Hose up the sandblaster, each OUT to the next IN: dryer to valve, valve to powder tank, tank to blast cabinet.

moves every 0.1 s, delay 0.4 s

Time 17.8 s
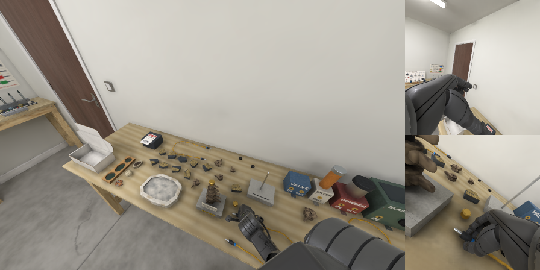C540 R545686316489599505544500590013t513527605i520552606m506553605r492534555l483533550e573624226 L396506297541552575574529439081t513510603i518411604m503411605r489410602l476412586e373542199 E476538

Rt500505499i500498500m499499500
Rt501511497i499495499m499497499r500500499l500500498
Rt501517495i499493498m499495498r500500497
Ri499493498m500494497l500500498
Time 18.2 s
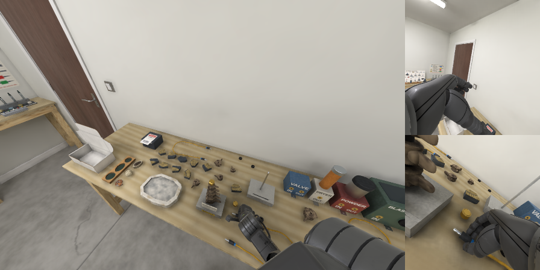C540 R546686316489599505544500590014t513525605i520553605m506550605r492534555l483533550e573624226 L396506297541552575574529439081t513510603i518411604m503411605r489410602l476412586e373542199 E476538

R502500498m500492497l500500498
R503492497i499493497r500500498
R505481495501502501500r500500498l501500498
R511467488504505503500t501512496i499494498m499494497r500500498e511487480
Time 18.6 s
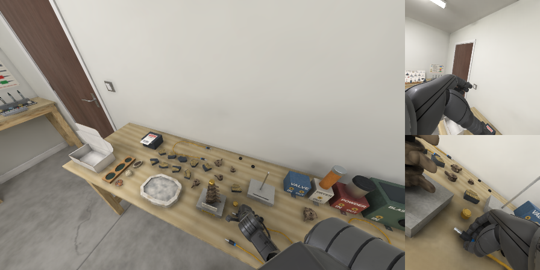C540 R545686316489599505544500590010t513528604i519552605m505550605r492534554l482533549e573624226 L396506297541552575574529439081t513510603i518411604m503411605r489410602l476412586e373542199 E476538

R519456480507509506500t500510497i500496499m499495498r500500498l500500498e523476472
R530447476511511508500r500500498l500500498e528466462
R537441478514511508500t501512496i499494498m500494497r500500498e528459457
R539436491517506508500t501513496i499493498m500492497r500501498l500501498e524460462
